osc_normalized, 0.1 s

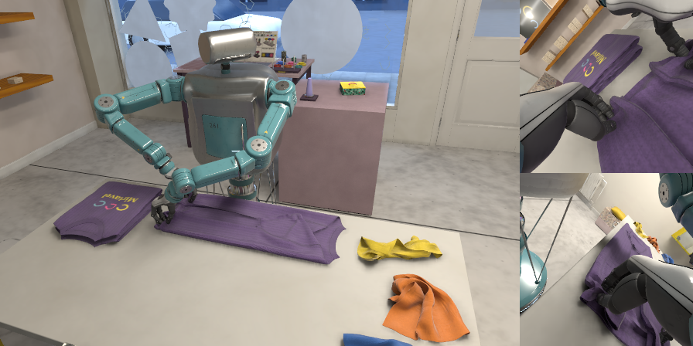R 361 -83 817, 0 3 -100, 1 100 3, 2, tips 15 41 122, 20 59 124, 4 59 123. L 528 -84 818, 0 -2 -100, 0 100 -2, 2, tips 16 -41 122, 22 -58 125, 4 -58 124. Base. Camera 1466 635 1618, -82 -30 -48, -32 95 -4

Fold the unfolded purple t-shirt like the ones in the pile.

[0.000, 0.005, 0.001, 0.000, 0.000, 0.000, 1.00, 0.000, 0.000, 0.000, 0.000, 0.000, 0.000, 0.000, 0.000, 0.000, 0.001, 0.006, 0.001, 0.000, 0.000, 0.000, 1.00, 0.000, 0.000, 0.000, -0.001, 0.006, 0.000, -0.001, 0.006, -0.003, 0.000, 0.000, 0.000]
